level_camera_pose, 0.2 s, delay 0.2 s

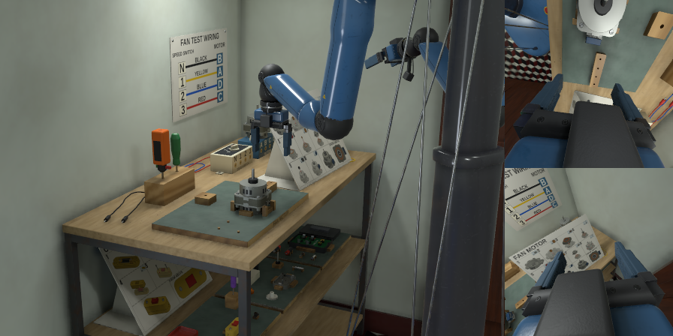R 424 309 2238, -43 42 80, 88 0 47, 94. L 57 539 1993, 0 100 0, -90 0 44, 94. Base. Camera 713, 0 29 96, 100 0 0
R606577809457542580588500547094 L514635748500600500410500544094 B500500500

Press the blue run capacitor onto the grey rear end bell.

done
